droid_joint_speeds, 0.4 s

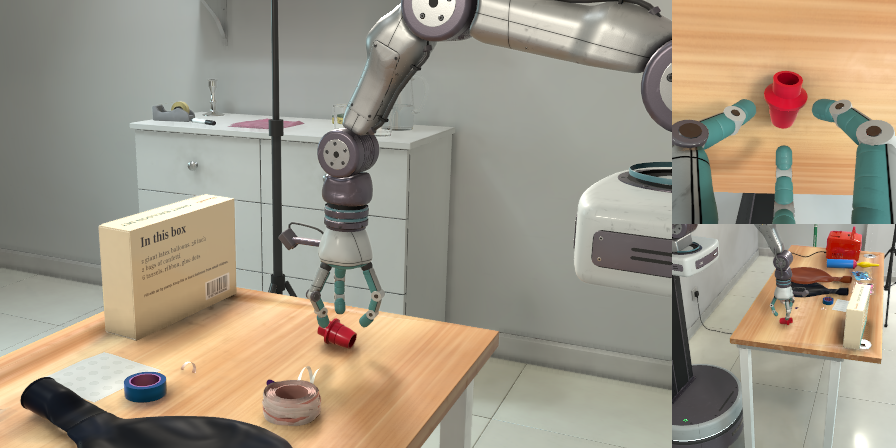R joints -3 67 86 25 114, 483 23 48, 3 0 -100, -35 -94 -1, 50, tips 0 -32 123, 28 16 123, -27 16 123. Torso joints 653. Camera -77 926 439, 52 -82 -24, -84 -54 1

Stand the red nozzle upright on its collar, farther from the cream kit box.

[0.01, -0.26, 1.16, -1.90, -0.69, 0.58, 0.000, 0.000, 0.000, 0.000, 0.000, 0.000, 0.000, 0.000, 0.000, 0.000]
